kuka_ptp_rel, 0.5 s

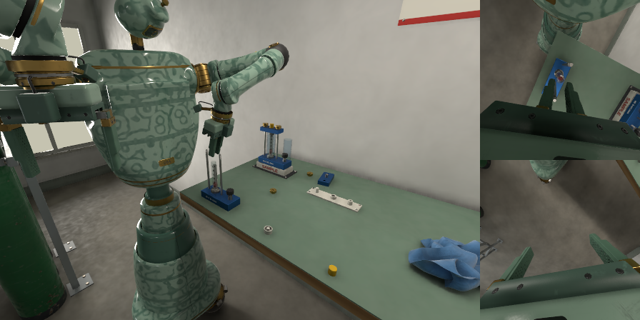R joints 127 46 -116 93 -102 106 -142, 486 -278 326, 0 0 -100, 50 87 -1, 110. L joints 113 36 -116 129 -93 77 -102, 288 119 193, -25 -9 -96, -31 95 -1, 21. Torso joints 401. Base. Camera 905 -290 467, -70 60 -39, 65 76 -1

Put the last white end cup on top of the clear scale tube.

R: PTP_REL {A1 0.17, A2 0.02, A3 0.02, A4 0.06, A5 0.00, A6 0.13, A7 -0.02}
L: PTP_REL {A1 -0.79, A2 -6.26, A3 -2.87, A4 -20.57, A5 0.19, A6 2.10, A7 -22.19}
L: GRIP(36.6)
SET_torso({t1 -0.9})
